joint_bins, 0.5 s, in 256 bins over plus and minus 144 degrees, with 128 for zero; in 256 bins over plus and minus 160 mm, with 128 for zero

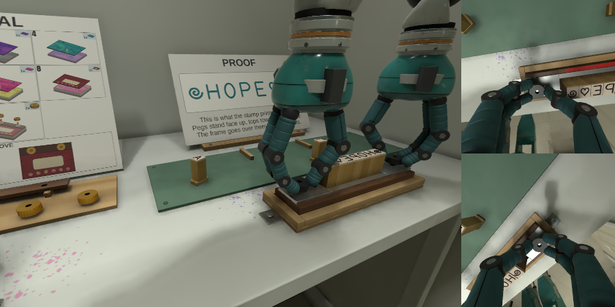R joints 111 106 -108 118 -84 66 -14, 383 -423 850, -2 0 -100, -69 -72 1, 15, tips 0 -16 145, 12 15 146, -12 16 146. L joints 119 -2 -84 63 -84 80 -13, 382 -230 850, 0 0 -100, -21 -98 0, 16, tips 0 18 145, 12 -16 146, -12 -16 146. Torso joints 421. Base. Camera 185 -39 990, 84 -39 -38, -42 -91 0

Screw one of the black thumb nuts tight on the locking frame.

124 129 131 128 129 127 182 0 128 128 128 128 128 128 128 128 128 127 128 129 128 127 129 72 3 128 128 128 128 128 128 128 128 128 128 128 128 128
